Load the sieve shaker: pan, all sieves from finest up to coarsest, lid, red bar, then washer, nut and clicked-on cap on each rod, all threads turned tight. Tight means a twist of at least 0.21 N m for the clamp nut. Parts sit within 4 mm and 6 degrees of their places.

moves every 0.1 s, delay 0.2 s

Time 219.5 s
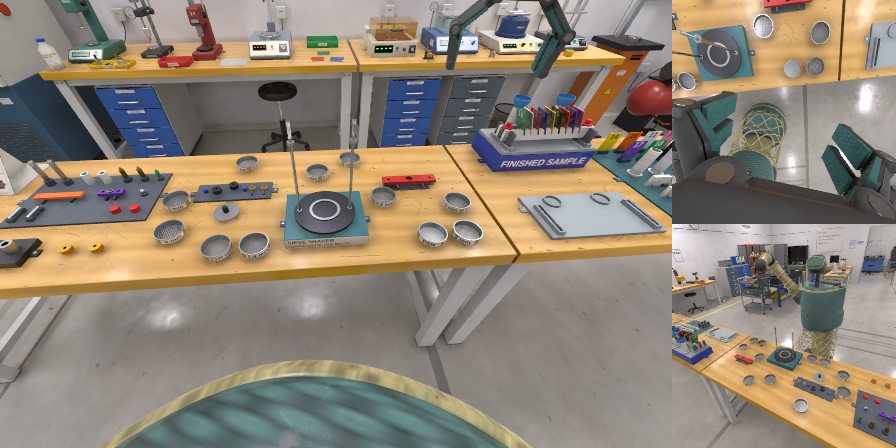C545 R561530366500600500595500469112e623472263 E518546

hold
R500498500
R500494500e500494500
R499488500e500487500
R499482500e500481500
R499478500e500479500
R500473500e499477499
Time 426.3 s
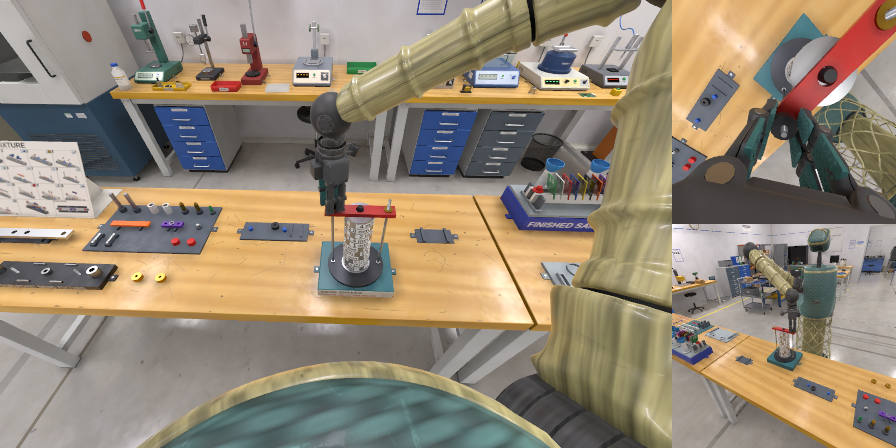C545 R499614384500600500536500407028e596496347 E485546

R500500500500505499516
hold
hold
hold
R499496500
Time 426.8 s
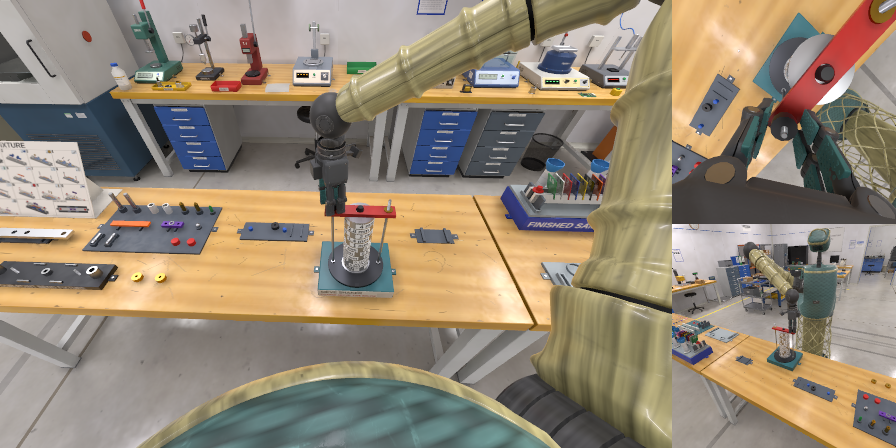C545 R499614384500600500532500405044e595495346 E485546

R499490500
R499481500500500500506e506495493
R497470502500498500500e508494491
R492467506500495500500e503495494
R484472513500489500500
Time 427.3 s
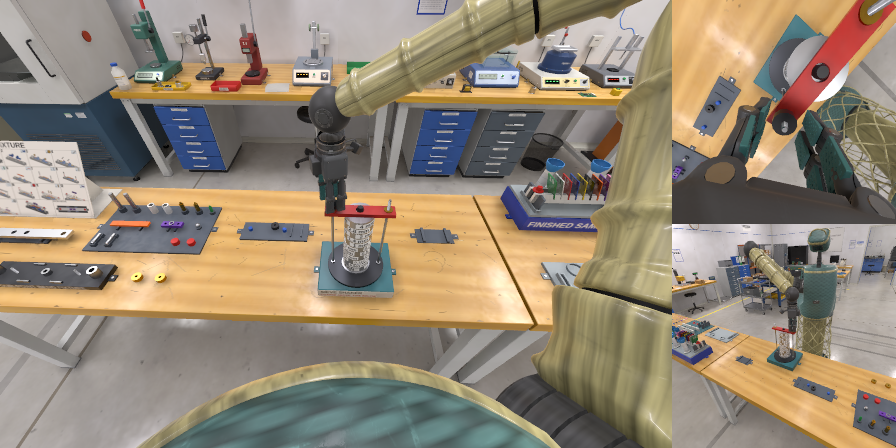C545 R499608384500600500531500405050e597493344 E485546

R475485520500482500500
R469503526500476500500e476516523
R467520527500473500500e472525530
R469531526500472500500e472529531
R472538524500472501500e473532530
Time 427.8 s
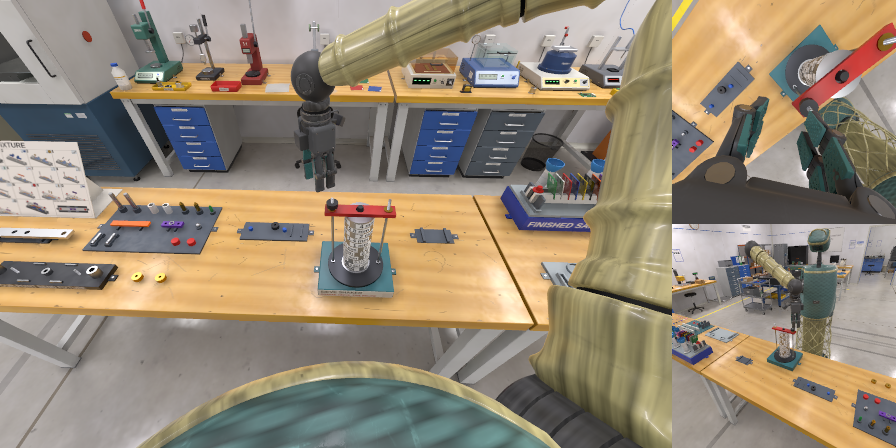C545 R488600394500600500559500419050e587498352 E485546

R473542522501471501500e474534528
R474543521501471501500e474535526
R474544521501471501500e473537525
R474544521501472501500e473538523
R474545521501472501500e472539521
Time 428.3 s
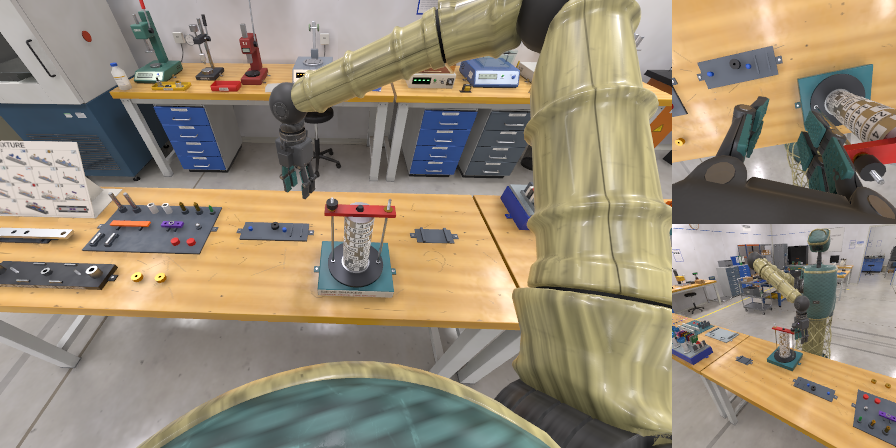C545 R471623408500600499594499465050e572516367 E485546

R474544521501471501500e472540519
R473544521501471501500e471541517
R474544522501471501500e471542515
R474544522501471501500e470542513
R474544521501471500500e469542510
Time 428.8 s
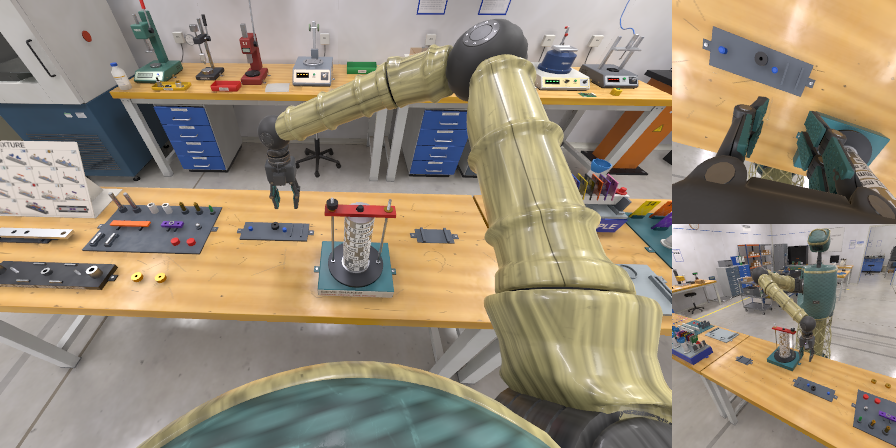C545 R459644418500600499599500512050e557538376 E485546

R474544521501472500500e468544508
R475543520501474501500e471542505
R479540517501477501500e474539503
R485534512501483501500
R491524507501490501500
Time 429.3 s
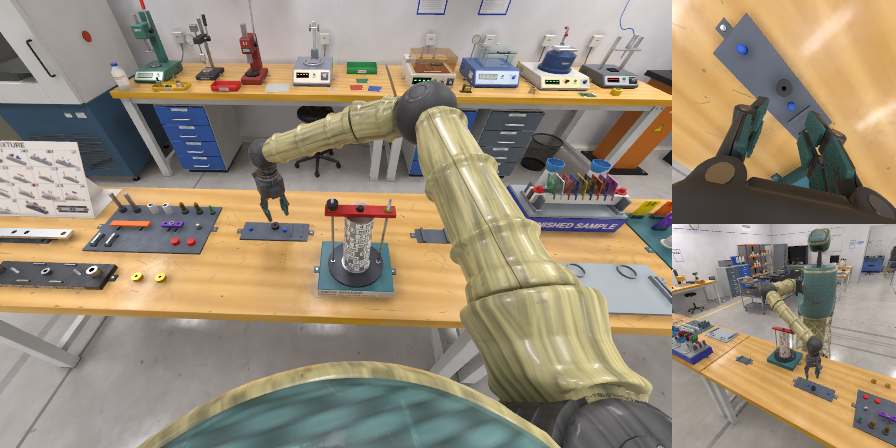C545 R446667430500600499581500559050e541561380 E485546

R496514503501495500500
R499506501
hold
hold
hold
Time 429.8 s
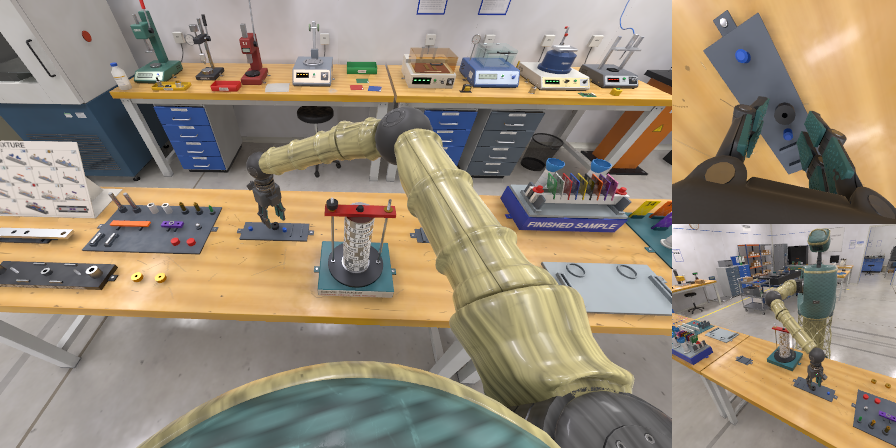C545 R442676433501600499572500569050e536567380 E485546

R500506500501500500494
R500513500
R500516500
R500515501
R500513500e500511500
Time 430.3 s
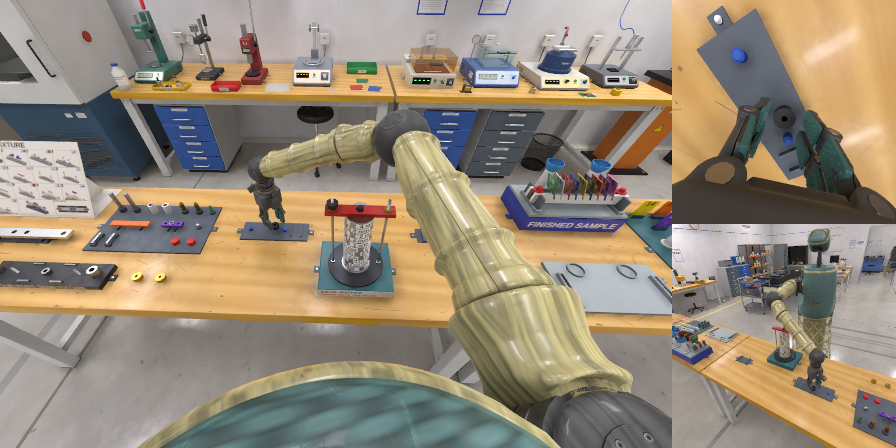C545 R442681433500600500572500569044e535569380 E485546

R500511499
R500506500
R500502500
hold
R500500500500500501471
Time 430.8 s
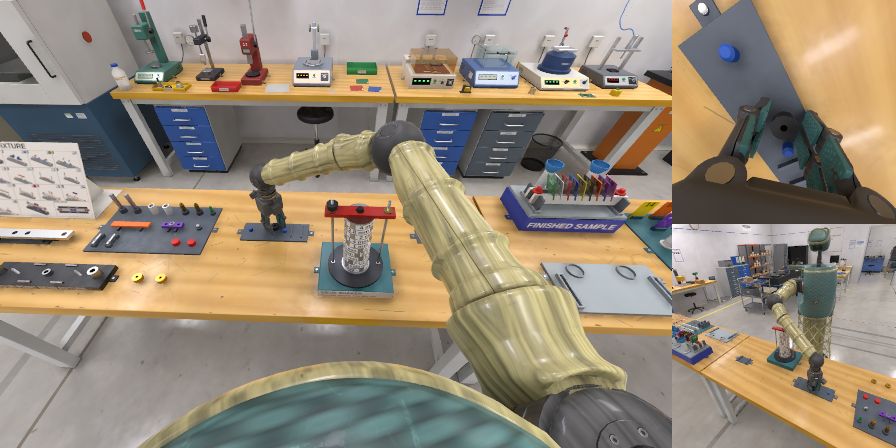C545 R442686433500600500572500569044e535573380 E485546

hold
hold
hold
hold
hold
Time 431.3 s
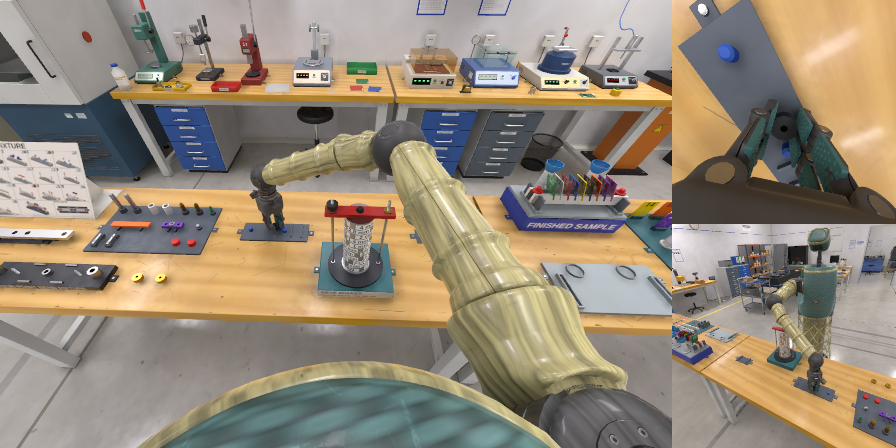C545 R442686433500600500572500569026e535574380 E485546

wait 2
R500493499
R501485499
R503473498500499500500
R506465496499496499500e513478500
R513459493499489499500e523474500
R521459490500481500500e532471500
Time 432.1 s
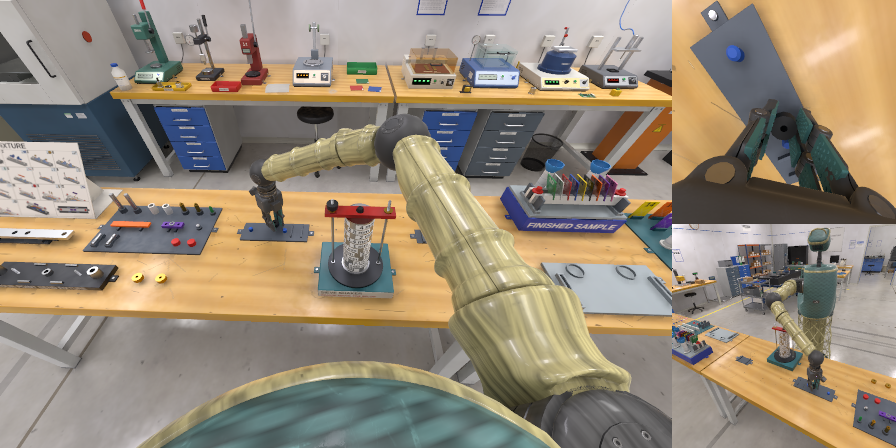C545 R443678432500600500571500570026e538566380 E485546

R527459487500473501500e540471499
R532464482499467500500e542477498
R536466481499464499500e546479496
R537467480499463499500e547480494
R538467480499463500500e547481492
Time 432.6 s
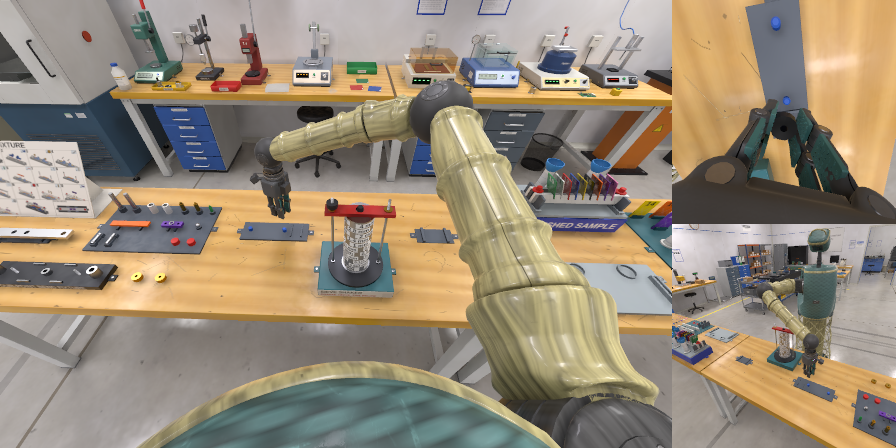C545 R456657425500600501534499594026e560551379 E485546

R539467480499463500500e547483490
R538467480499463500500e547485488
R537467480499463499500e546486486
R538467480500463499500e545488485
R538467480499463500500e545489483
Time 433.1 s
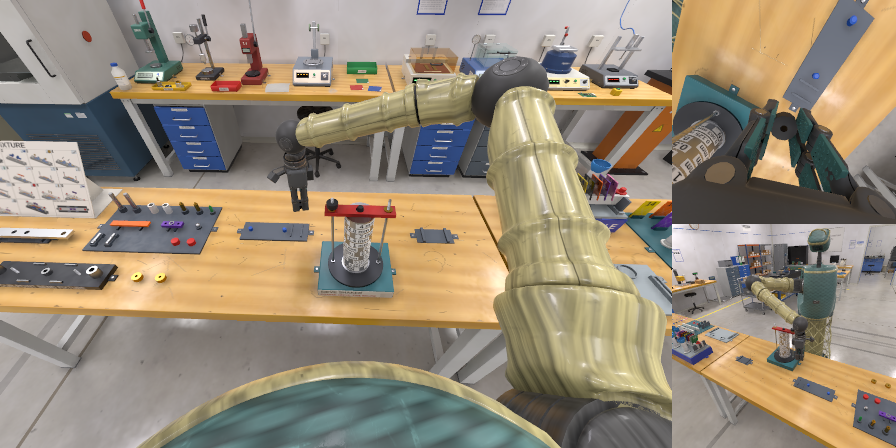C545 R476639415499600500467499594026e585542373 E485546

R538466480499463500500e545490481
R538467480499463499500e544493480
R538467480500463499500e543494479
R538467481500463500500e542496477
R538468480499463500500e541497476
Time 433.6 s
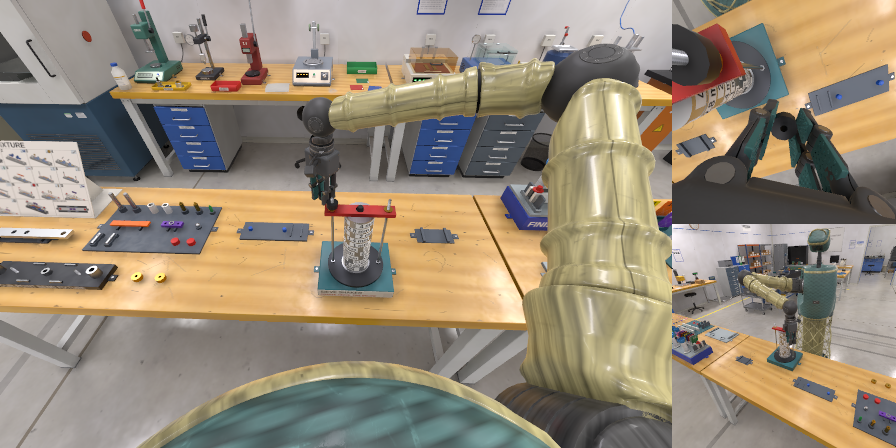C545 R496621404500600501415499552026e609537363 E485546

R538468480499463499500e540499475
R539469480499463499500e539501474
R540473479499463499500e539505473
R541478478500463499500e540508471
R541484478500464500500e539511470
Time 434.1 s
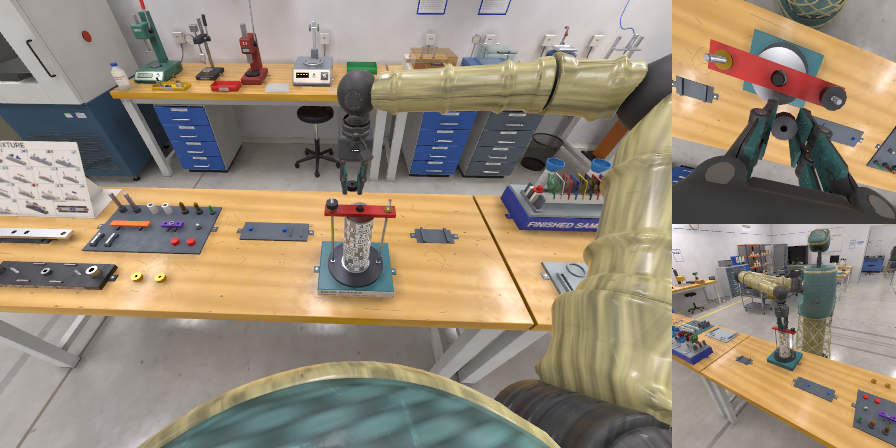C545 R517604393500600500401500487026e631537349 E485546

R536495481499470500500e533514474
R529504485499477499500e525514480
R517510491499485499500e515513489
R507510496499493499500e507508496
R502507498e502503499
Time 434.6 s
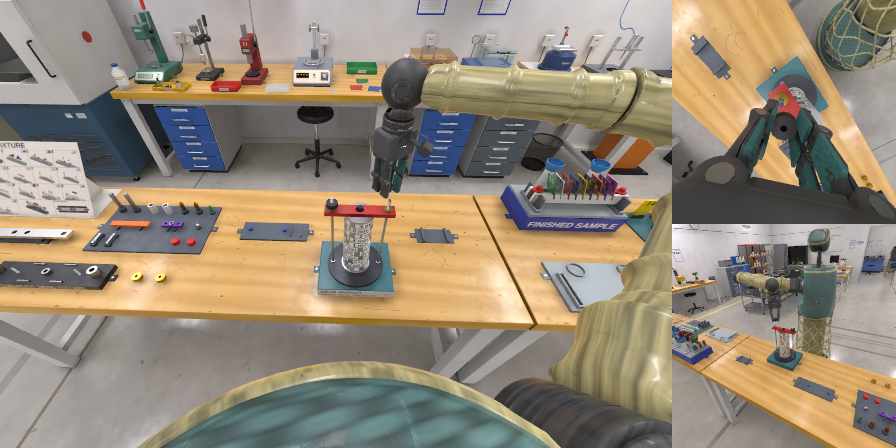C545 R535601383500600500422500438026e647544336 E485546

R500502499
hold
R499499500
hold
R499502500
